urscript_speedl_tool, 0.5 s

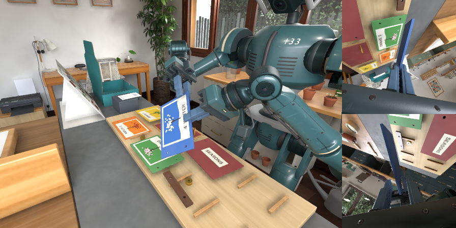R 37 190 532, 6 57 -82, 68 58 45, 30. L 48 230 460, -73 58 37, -68 -58 -44, 3. Base. Camera 423, -1 43 90, 100 1 0

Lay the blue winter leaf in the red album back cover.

speedl(in_tool([0.001, 0.000, 0.005, 0.01, -0.01, 0.00]), a=5) # right
rq_move(255) # right
speedl(in_tool([0.000, 0.000, 0.000, 0.00, 0.00, 0.00]), a=5) # left
rq_move(254) # left
set_base([0.000, 0.000, 0.000])
